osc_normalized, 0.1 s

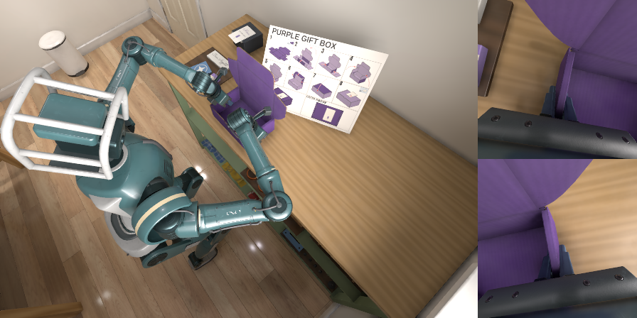R 499 -116 867, 44 -2 -90, -2 -100 1, 9. L 506 109 866, 44 0 -90, -2 -100 0, 9. Base. Camera 164 -522 1698, 21 41 -89, 77 -63 -11

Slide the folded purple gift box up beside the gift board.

[0.000, 0.000, 0.000, 0.000, 0.000, 0.000, 1.00, 0.000, 0.000, 0.000, 0.000, 0.000, 0.000, 1.00, 0.035, 0.054, 0.000]
